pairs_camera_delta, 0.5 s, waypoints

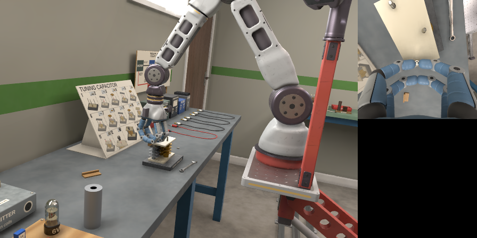R -101 87 1144, -10 97 22, 77 22 -60, 5, tips 18 -10 130, 18 10 130, -18 6 130, -18 -6 130. Base. Camera 442, 9 -97 -22

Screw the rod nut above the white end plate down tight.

position x=-6 y=-3 z=+18 rotation rx=-6.5 ry=+61.7 rz=+14.0 grip=-5 thumb thumb_x=+0 thumb_y=+4 thumb_z=-2 index index_x=+0 index_y=-6 index_z=-3 middle middle_x=+0 middle_y=-3 middle_z=-2 ring ring_x=+0 ring_y=+3 ring_z=-2 | base forward=+0 left=+0 turn_left=+0.0
